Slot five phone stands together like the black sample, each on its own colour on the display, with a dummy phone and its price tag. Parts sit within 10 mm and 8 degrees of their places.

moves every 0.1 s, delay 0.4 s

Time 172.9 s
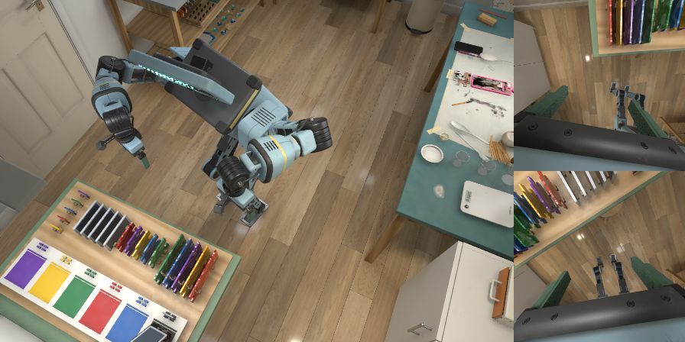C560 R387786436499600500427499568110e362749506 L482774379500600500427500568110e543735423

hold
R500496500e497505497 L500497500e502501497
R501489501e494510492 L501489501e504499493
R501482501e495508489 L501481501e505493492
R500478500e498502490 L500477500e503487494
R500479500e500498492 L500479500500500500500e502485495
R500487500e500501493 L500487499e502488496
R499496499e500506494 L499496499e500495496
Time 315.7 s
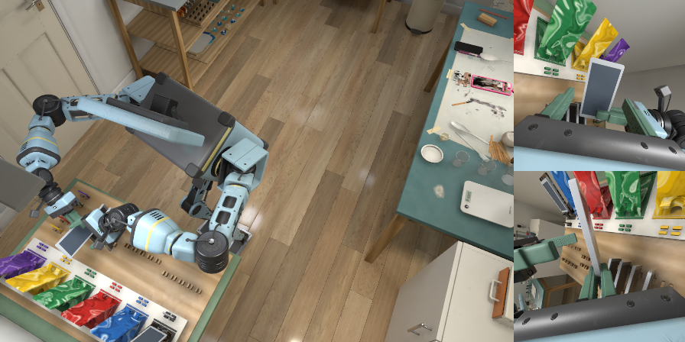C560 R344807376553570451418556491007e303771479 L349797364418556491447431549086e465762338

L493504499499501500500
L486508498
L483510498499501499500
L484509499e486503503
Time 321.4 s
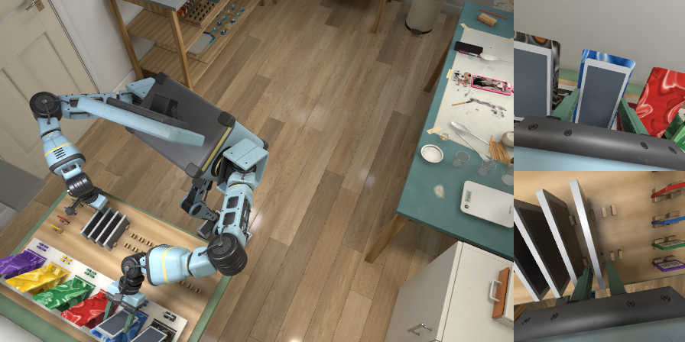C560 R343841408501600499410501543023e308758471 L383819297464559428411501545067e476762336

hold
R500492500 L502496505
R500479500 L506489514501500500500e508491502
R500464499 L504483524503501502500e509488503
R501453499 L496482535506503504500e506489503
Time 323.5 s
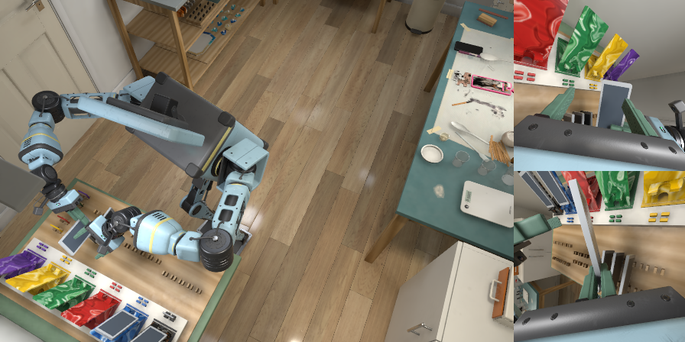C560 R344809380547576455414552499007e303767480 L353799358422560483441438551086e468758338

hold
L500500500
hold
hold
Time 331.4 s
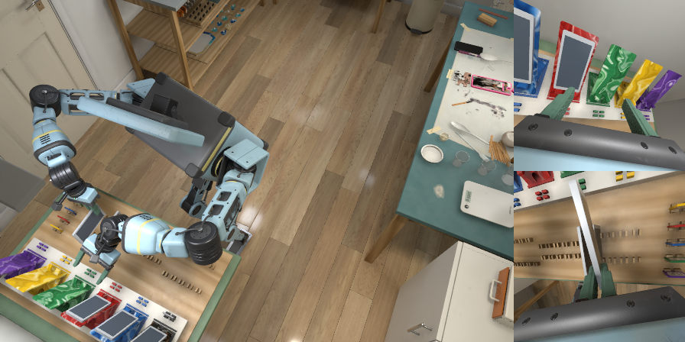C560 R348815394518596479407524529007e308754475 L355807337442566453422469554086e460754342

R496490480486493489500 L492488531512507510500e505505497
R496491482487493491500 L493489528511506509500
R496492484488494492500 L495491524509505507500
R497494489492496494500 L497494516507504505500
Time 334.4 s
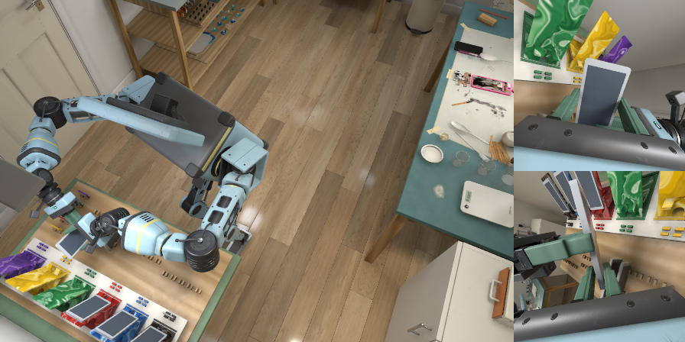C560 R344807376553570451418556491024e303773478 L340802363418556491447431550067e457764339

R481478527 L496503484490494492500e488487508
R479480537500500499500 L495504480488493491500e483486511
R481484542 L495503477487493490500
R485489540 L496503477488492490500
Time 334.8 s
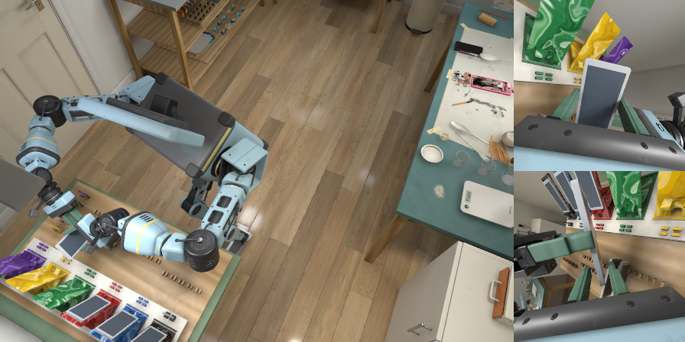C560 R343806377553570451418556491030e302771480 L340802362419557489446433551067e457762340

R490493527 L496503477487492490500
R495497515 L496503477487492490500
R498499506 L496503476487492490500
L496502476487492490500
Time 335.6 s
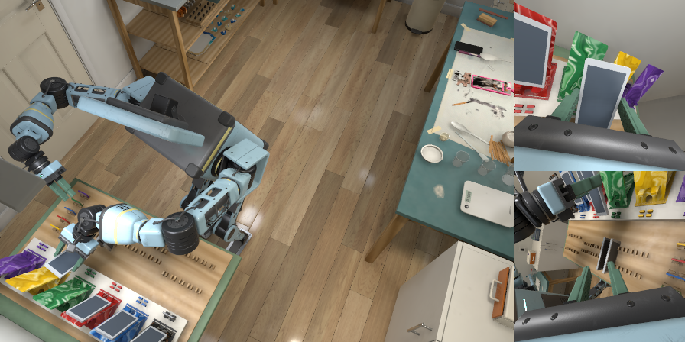C560 R332795400553569451418556491030e301772502 L336805343443566451421472554067e441754350

L495513481494496496500
L495510488497498499500
L498507495
hold
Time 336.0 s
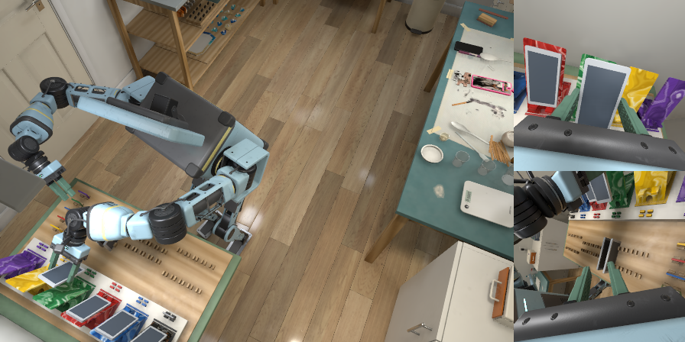C560 R332795400553569451418556491030e301772502 L334806332459562433412494548067e431754358

L500500501
hold
hold
L498508494
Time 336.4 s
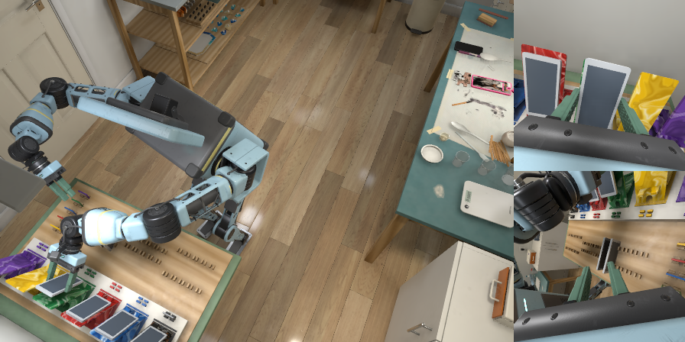C560 R332795400553569451418556491030e301772502 L333811326465559427410501544067e426759360

L496515489501501500500
L497517490
R500500500 L498514494500500501500
L500510498
L500506501500500500519
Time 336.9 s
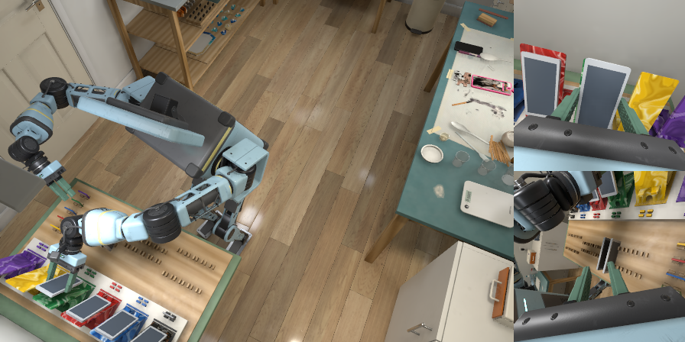C560 R332795400553569451418556491030e301772502 L332812326465559428410501544067e426760360

L500503501
hold
hold
hold
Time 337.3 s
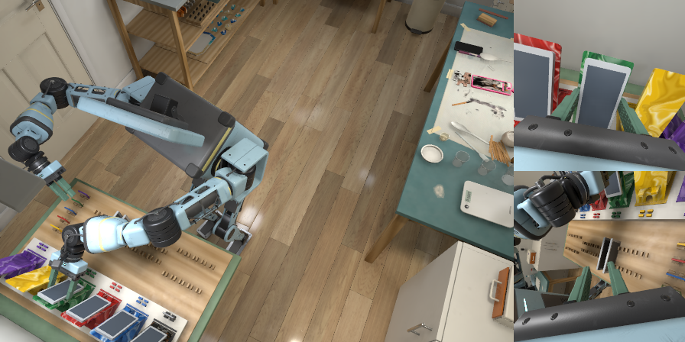C560 R332795400553569451418556491030e301772502 L331818323464559428411500545067e425765359

hold
L501498502
L505492510e504489500
L510486520501500499460e508481500
L516488532506500497460e510479499
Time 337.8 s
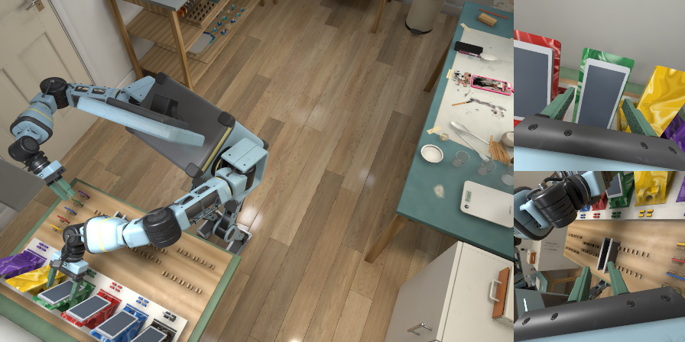C560 R332795400553569451418556491030e301772502 L331819323464560428411500545086e425765359

L520494542511500495460e510482498
L521499545514500493460e509486498
L521505546516500491470e507492498
L521506545517500491500e505495498
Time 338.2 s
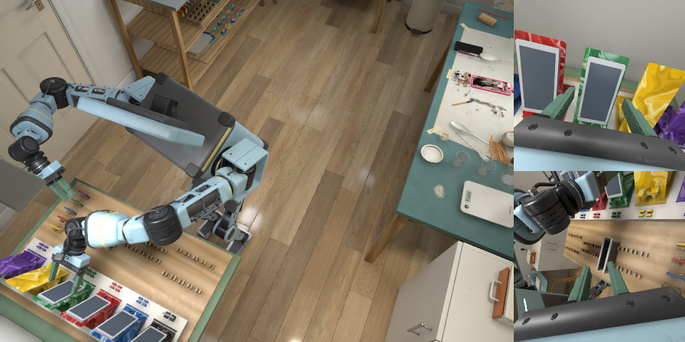C560 R332795400553569451418556491030e301772502 L334815329464561429411500545078e427761359

L521506546517500491500e504498498
L521505546517500491500e504500497
L521505546518500491500e502503497
L521504546518500491500e501502498
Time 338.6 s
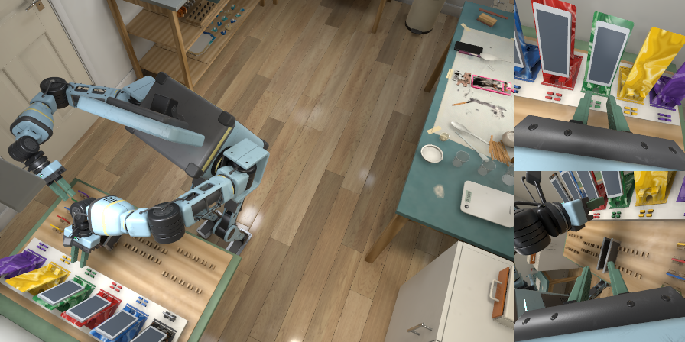C560 R332795400553569451418556491030e301772502 L344816349472578444411500545026e431754358

L521506545517500491500e499506498
L521504546517500492500e499506498
L521506546517500491500e498508498
L519510541515500492500
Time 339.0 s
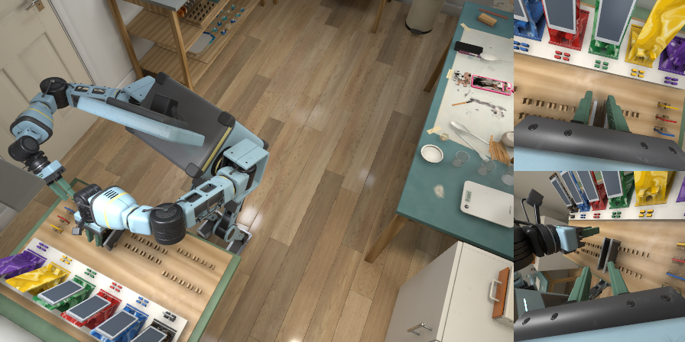C560 R332795400553569451418556491030e301772502 L353818368483593466411500545026e432754357

L516517534513500493500
L509519519508500496500
L503516508
L500509502
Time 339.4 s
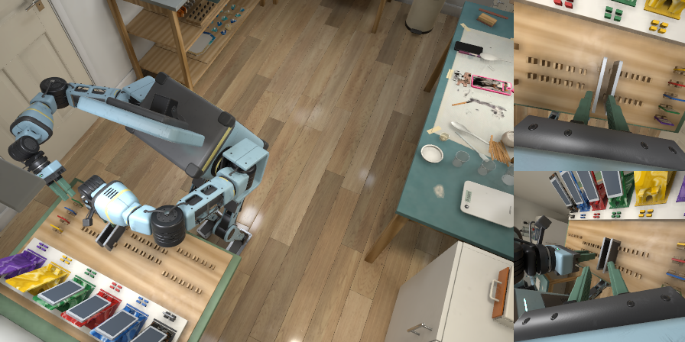C560 R332795400553569451418556491030e301772502 L362820388495599489411501545026e432756356

hold
hold
hold
hold
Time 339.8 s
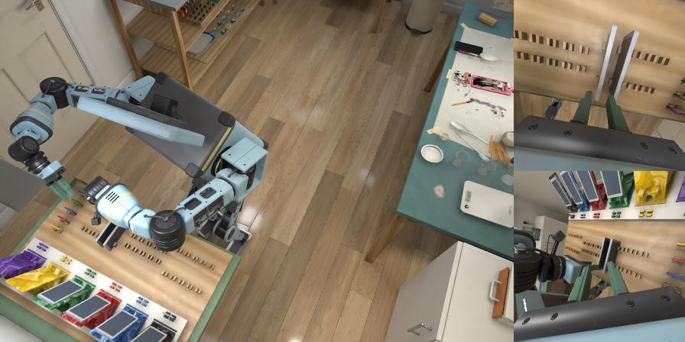C560 R332795400553569451418556491030e301772502 L366828395500600499411501545026e431762355

R502500492499503499540 L500510499
R504499484498506497540 L501520499
R506499476498510495540 L501525499500499500500
R507499470498513494537e500496487 L500524499e498509499
R508499468497513494500e500496486 L500518500
R507498468496514494500e501495484 L500510500500500501474
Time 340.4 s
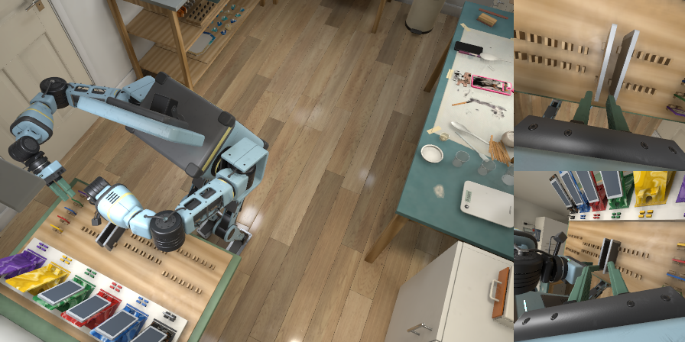C560 R332795399553568450418557492034e301771502 L366829395500600499411501545026e430763355

R506498472497512495500 L500505500
R505499477498510496500 L501501500500500500500
R503499484498507497500
R502500492499504498500 L500497500
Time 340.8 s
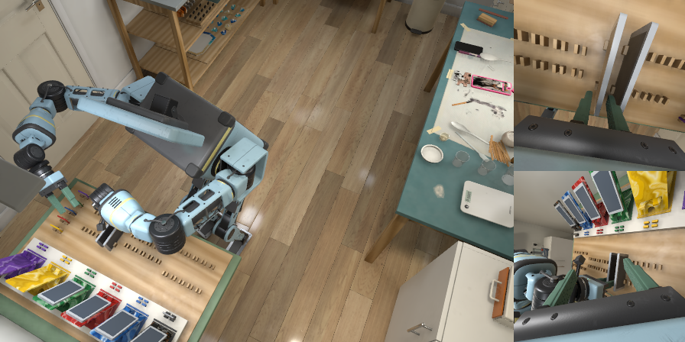C560 R335795386549562439423563503085e301771496 L366839395500600499411501545026e429768354

L500486500
L500472500
L499458499500500501500
R500500500 L498451498500501503500e508474502
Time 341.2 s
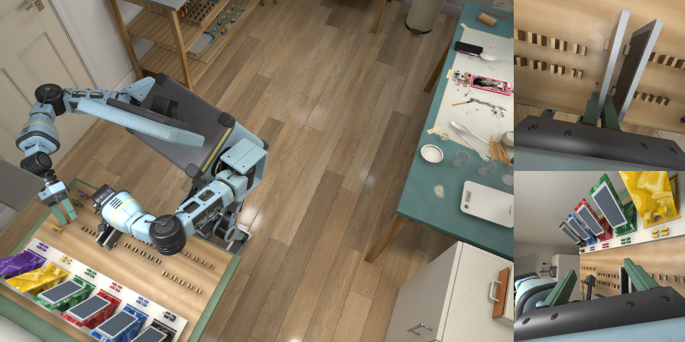C560 R337794376543557430428569512085e302769490 L366840395500600499411500545008e429769354

L494461494499504508500e513479497
L489474489499507514500e518488491
L488485487500508517500
L488489486500508517500
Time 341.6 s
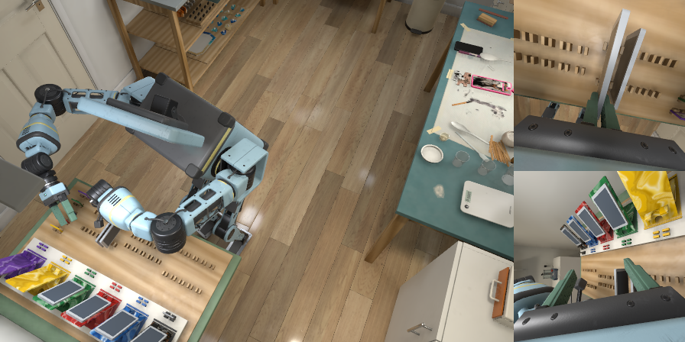C560 R337794375542556429429569513085e302769490 L366829395499600499410500544008e431764354

L487489487500507517500
L487490488500507517500
L488490487499508517500
L489489487499508517500
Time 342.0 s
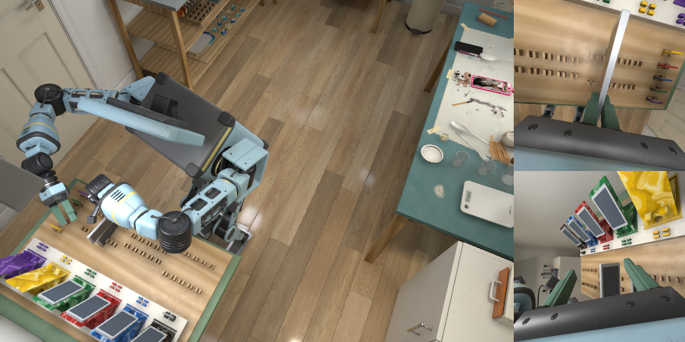C560 R337794375542556429429569513085e302768490 L362816391481598500416484552008e438758351

L489489487500508517500
L488489488500507517500
L489489489500507517500
L491490490500506515500e516510492
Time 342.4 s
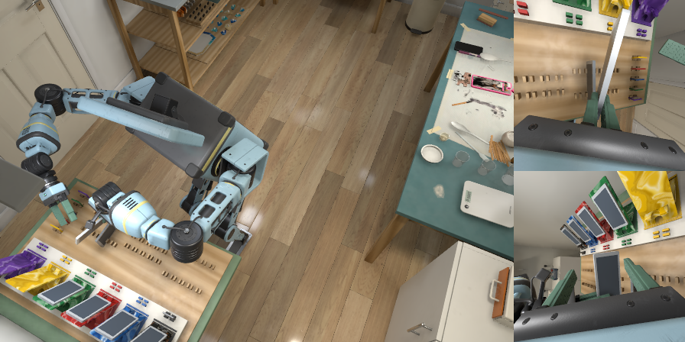C560 R337794375542556429429569513085e302768490 L356812386457590503430464562008e447761344

L494493493500504510500
L497496496499503505500
L498498499500501502500
L499499500500500501500
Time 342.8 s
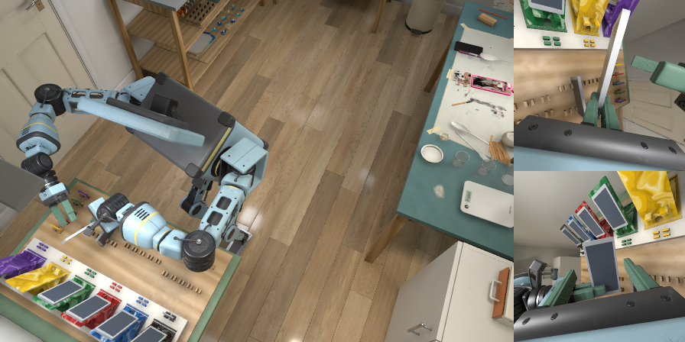C560 R337794375542556429429569513085e302768490 L351807380436576510449449569008e455767339

L500500500
hold
hold
R506506492500499501500
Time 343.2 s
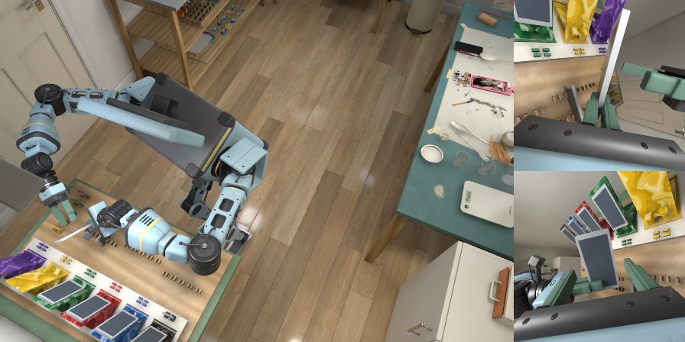C560 R337794375542556429429569513085e302768490 L350805378429570513458444571008e458769338

R511512484
R512514482
R509512486
R505506493500500500500
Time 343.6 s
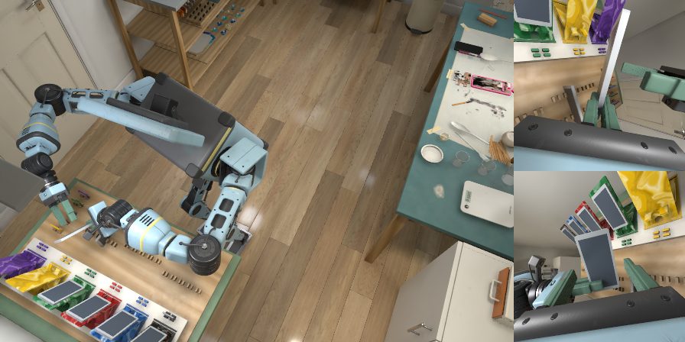C560 R337794375542556429429569513085e302768490 L350805378429569513458444571008e458769338

hold
hold
R500500500500500500460
R500500500500500500460
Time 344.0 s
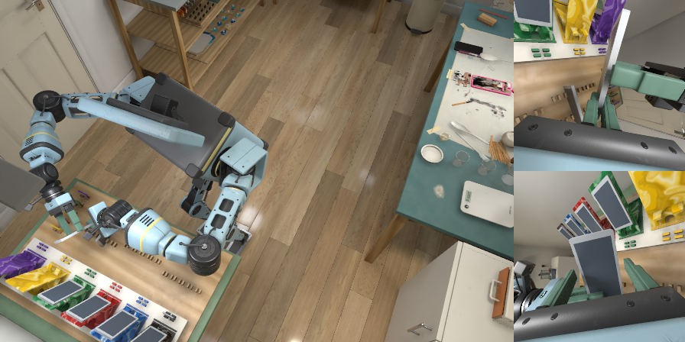C560 R342800368542557430428569512085e302769483 L350805378429569513458444571008e458769338

R500500500500500500460
R500500500500500500460
R500500500500500500490 L500500500500500500523
R500500500500500500490
R500500500500500500490
